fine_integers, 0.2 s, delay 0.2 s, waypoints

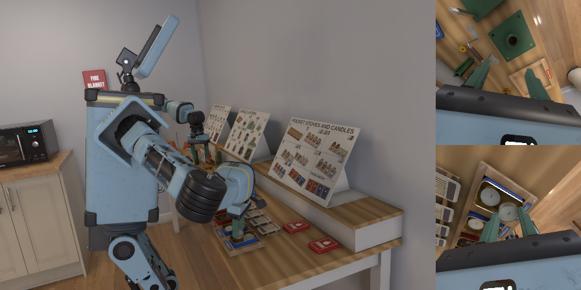R 299 -295 863, -10 10 -99, -71 -71 0, 36. L 344 294 988, 0 -1 -100, -70 71 0, 67. Base. Camera -11 -1135 1386, 30 93 -23, 94 -33 -10
29868,-29496,86331,-28461,11812,2038,3642,34436,29407,98790,11933,-29011,95,6720,0,0,0

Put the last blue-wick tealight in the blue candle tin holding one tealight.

29803,-29400,84771,-28449,11811,1968,3153,34398,29399,98789,11932,-29010,93,6720,-7,41,0
